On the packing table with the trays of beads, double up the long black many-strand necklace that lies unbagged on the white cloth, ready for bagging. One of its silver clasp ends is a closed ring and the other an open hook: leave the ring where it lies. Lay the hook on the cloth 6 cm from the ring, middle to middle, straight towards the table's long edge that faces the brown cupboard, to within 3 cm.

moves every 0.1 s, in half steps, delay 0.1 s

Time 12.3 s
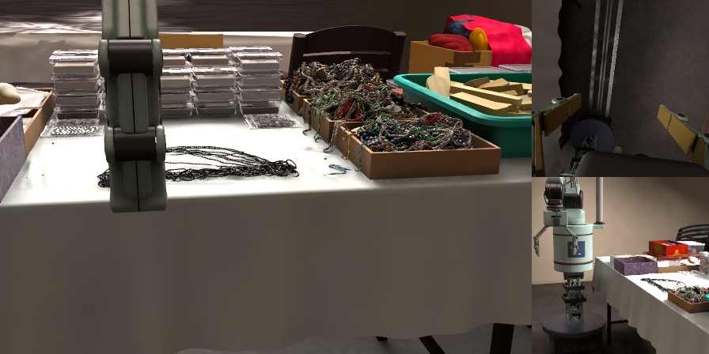C518 R476537367500600500517500402176e413353376

hold
R498502517
R491504544
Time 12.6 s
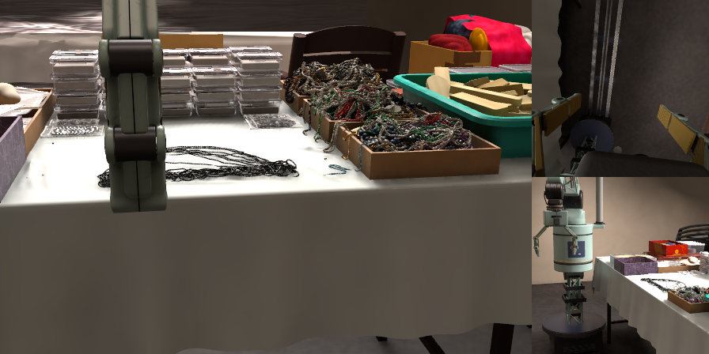C518 R476537367500600500517500402176e413353376

R486506578
R482508602500498500500
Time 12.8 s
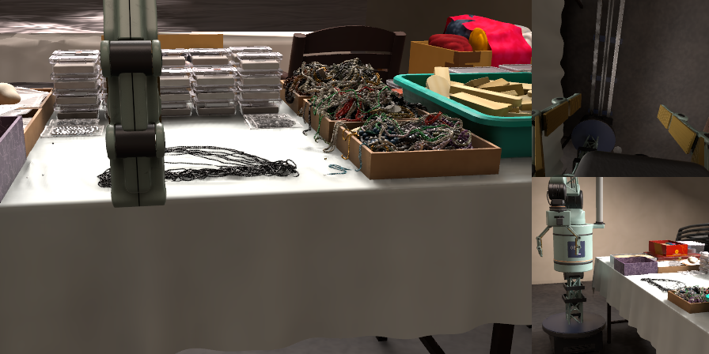C518 R475538373500600500517500402176e413353378

R478510621
R476512629
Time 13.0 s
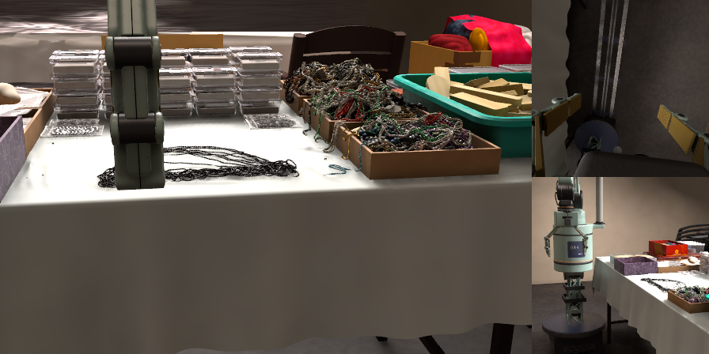C518 R473539384500600500518500402176e413352385

R476512632
R474514633503498500500
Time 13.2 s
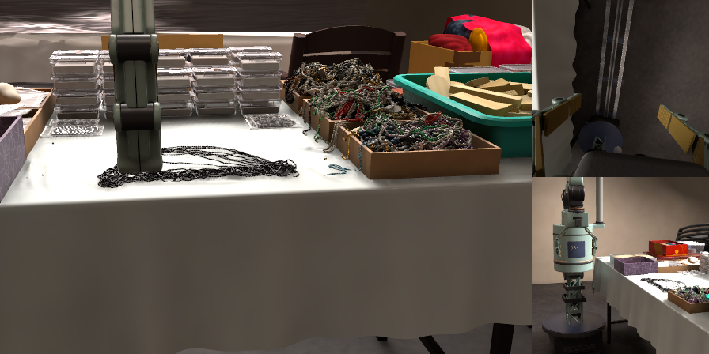C518 R471540398500600499518499402176e413352394

R474516633
R476516635
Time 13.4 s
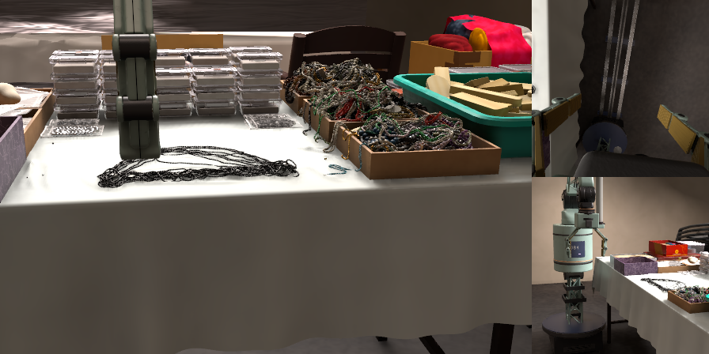C518 R468541411501600499519499402176e413352404

R477516633504498501500
R476518635
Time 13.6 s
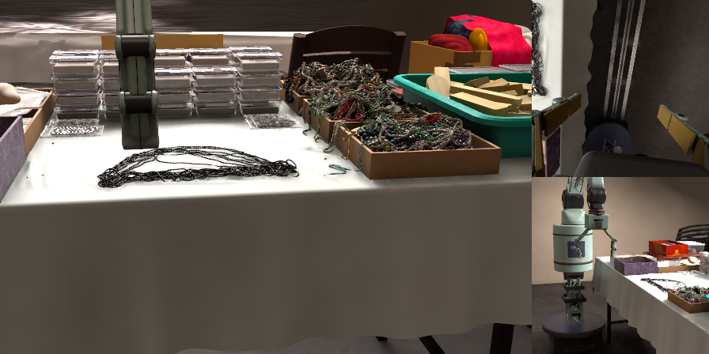C518 R466543425501600499519498402176e412353413

R474518633504498501500
R474520633
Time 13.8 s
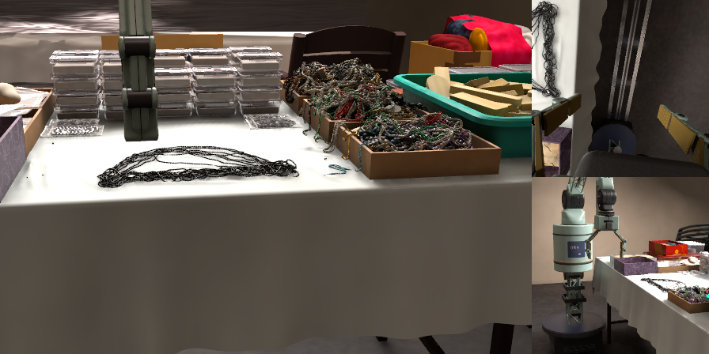C518 R463545439500600499519499402176e412354423

R476520632504498501500
R476522632
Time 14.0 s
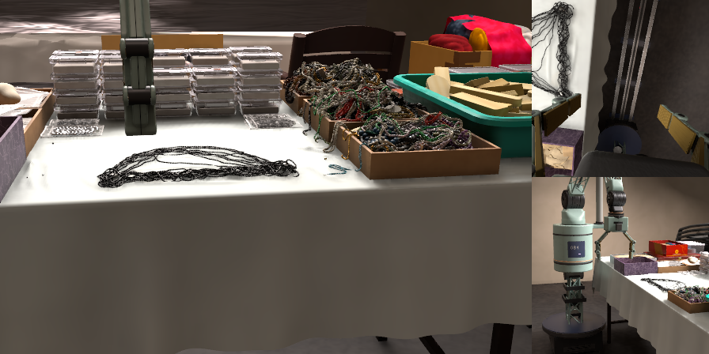C518 R460546452500600498520498402176e411356432

R478522621504498501500
R484518604
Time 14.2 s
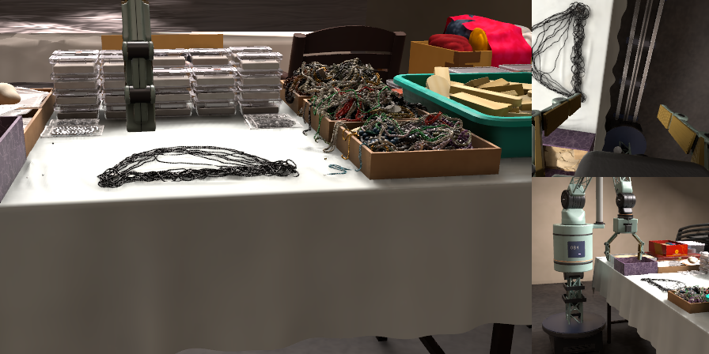C518 R458549465500600498520498402176e409359442

R489516575
R493510548
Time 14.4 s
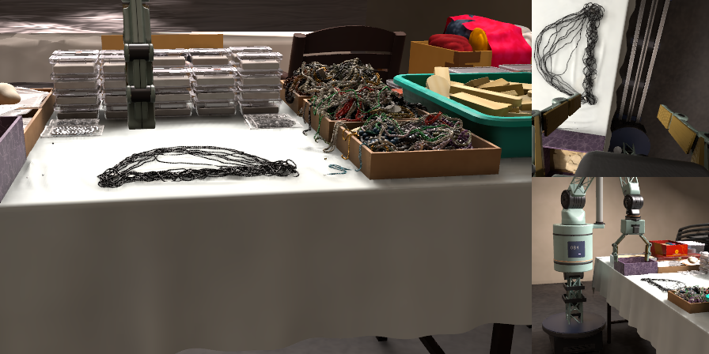C518 R456551475500600498521498402176e408361450

R496504527
R499502513
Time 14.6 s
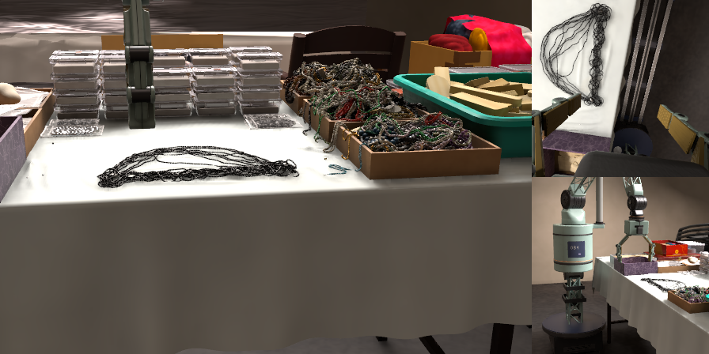C518 R455552480500600499521499402176e407363453

hold
hold
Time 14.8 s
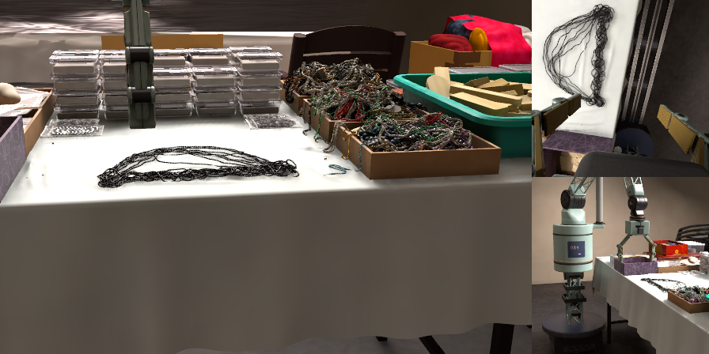C518 R455552481500600499521500402176e407363454

R499502501501502499479
R490504513500514500500
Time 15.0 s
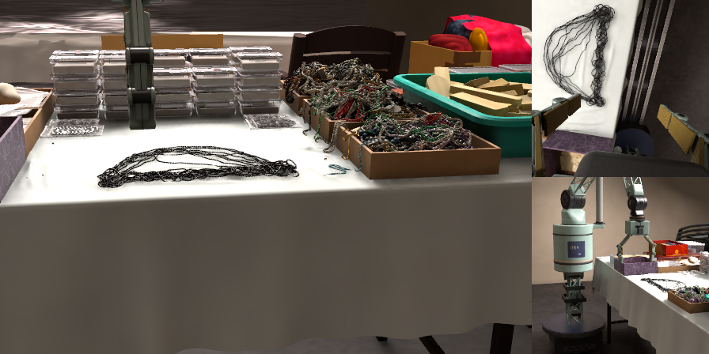C518 R455552480500600500521500402176e407363454

R477508527500530500460
R464512543500548500460
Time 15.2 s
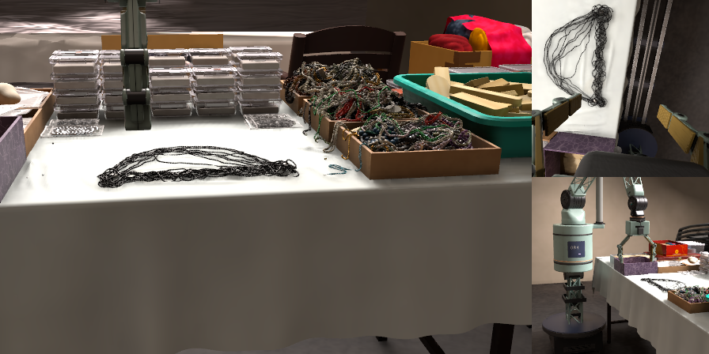C518 R454552482500600500514500401170e407363454

R454520553500560500460
R452528559500568500460
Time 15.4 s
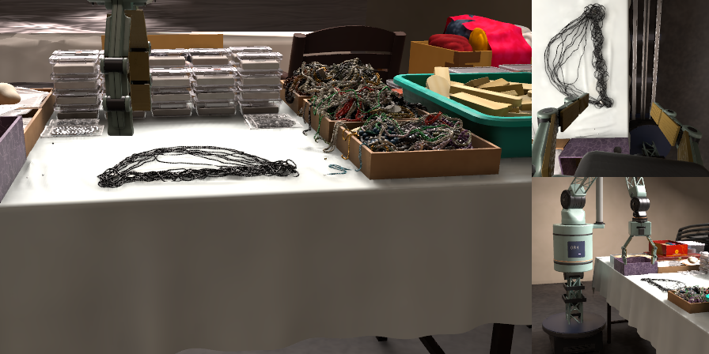C518 R449554488500600500490500401135e404364460

R450538560500568500460
R456546555500560500460
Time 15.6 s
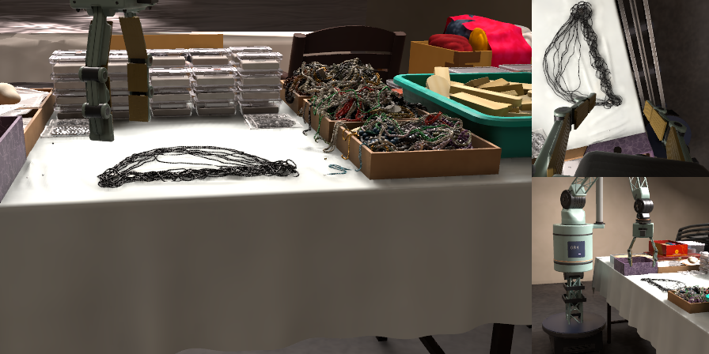C518 R445557493500600499471499404113e403365463

R464550543501550501467
R478542526503532500500
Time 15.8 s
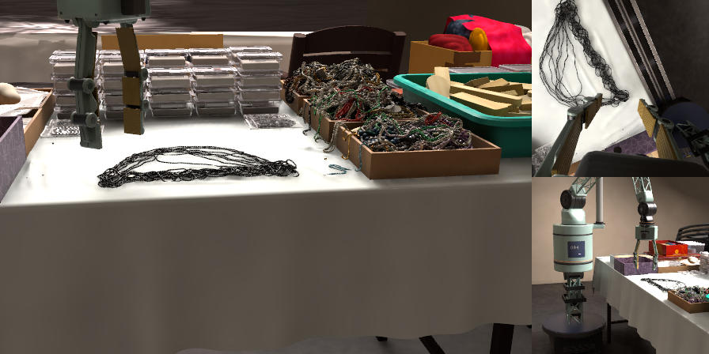C518 R440563499500600499449499414077e402370472

R488528513503516500500
R494514503
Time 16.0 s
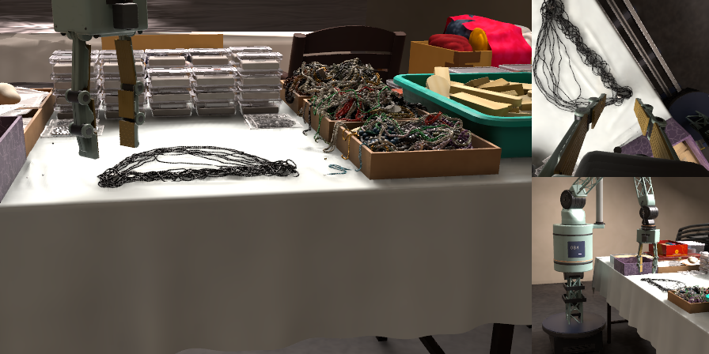C518 R438566501500600499444499417073e402372473

R499510501
hold
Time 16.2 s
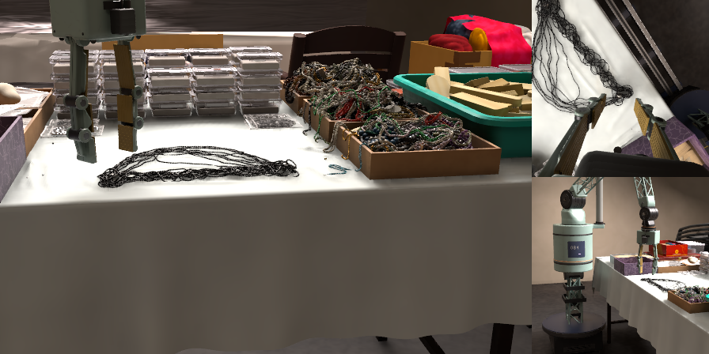C518 R438567501500600499442499418073e403373474

hold
hold
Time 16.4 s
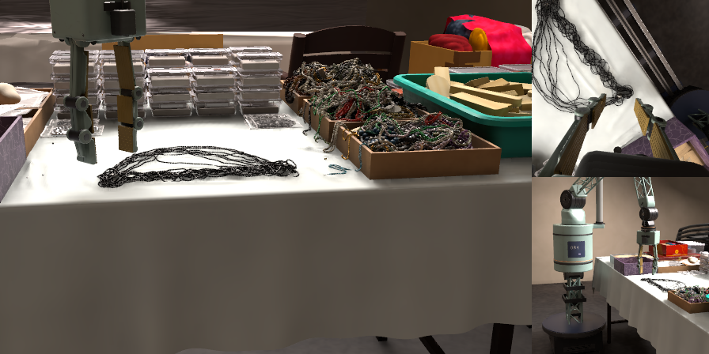C518 R438568501500600500443500418073e403373474

R504516496
R506532494
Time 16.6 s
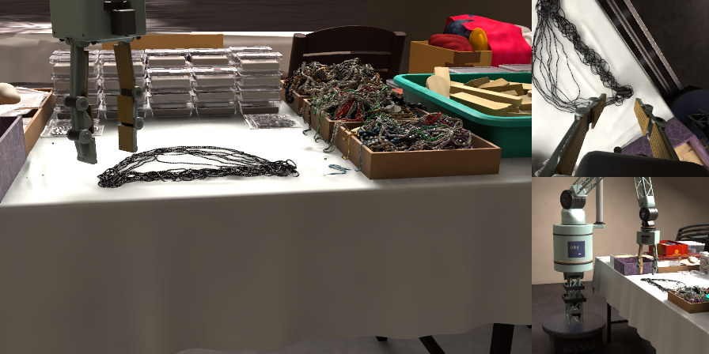C518 R438568501500600500443500418073e403373474

R504544496
R501540499
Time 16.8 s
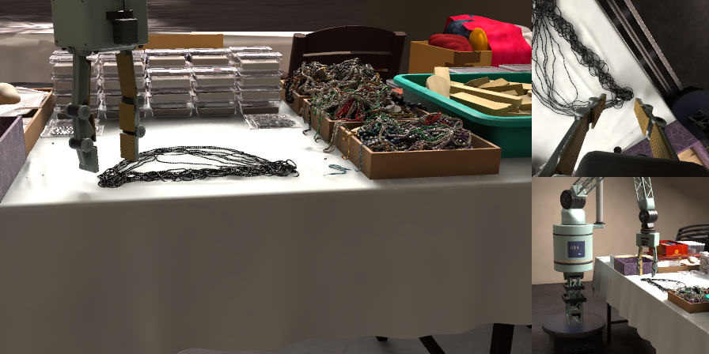C518 R439572500500600500443500418073e405376475

R501530501
R501520501
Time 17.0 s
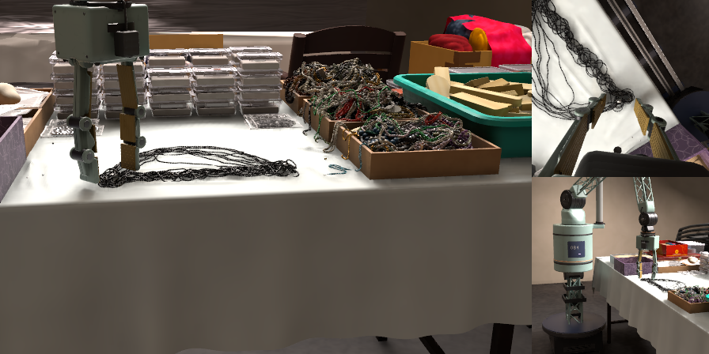C518 R439576500500600500443499418073e407379476

hold
R499506499500502500500
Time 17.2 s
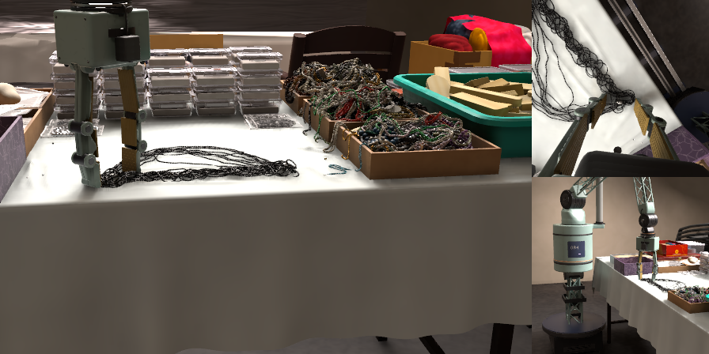C518 R439577500500600500443500418073e408381476

R497506497500502500460
R499506499500500500460
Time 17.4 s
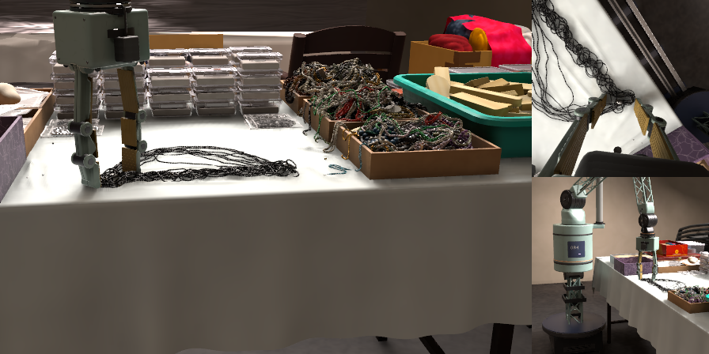C518 R439577500500600501442501418073e408381476

R499504499499500501460
hold
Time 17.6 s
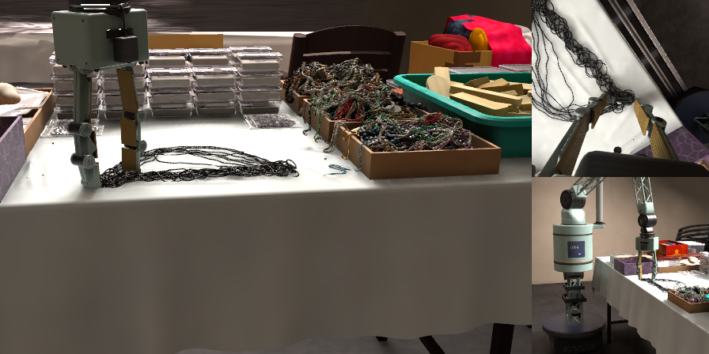C518 R439577500501600501442501418073e408381476

hold
hold
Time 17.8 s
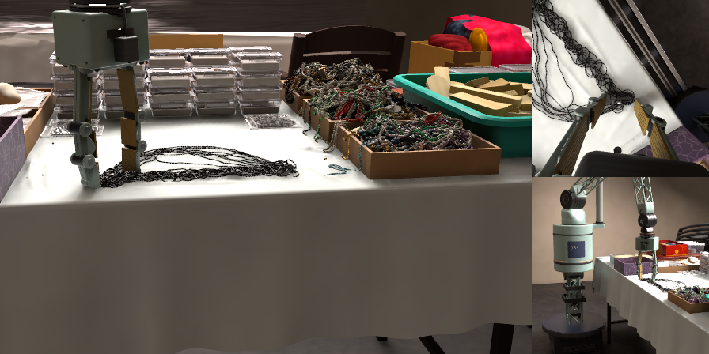C518 R439577500500600501442501419073e408381476

R500506500497500500460
R497506497497500500460
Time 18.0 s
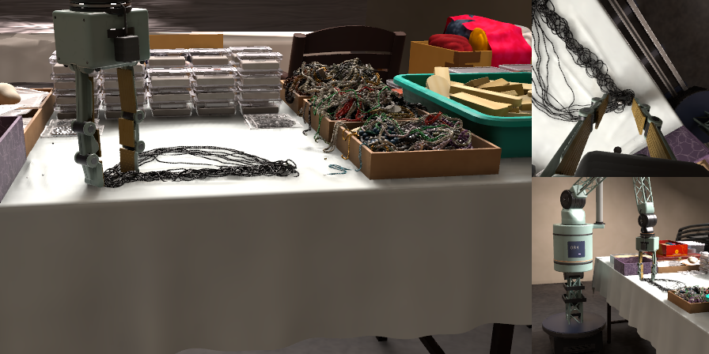C518 R439577501500600501442501419048e408381476

R496506496497498500460
R496506496497498503490
